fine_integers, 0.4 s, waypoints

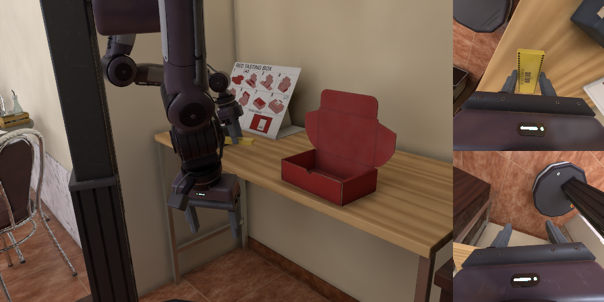R 117 -360 98, 15 22 -96, -82 57 0, 72. L 355 255 66, 21 -15 -97, 57 82 0, 44. Base. Camera -18 -991 481, 24 91 -33, 96 -27 -6
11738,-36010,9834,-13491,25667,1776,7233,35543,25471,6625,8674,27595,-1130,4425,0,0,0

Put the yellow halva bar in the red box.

11754,-36009,9808,-13490,25672,1775,7233,40489,12872,9495,11910,26414,-1611,3515,-9,4,-5
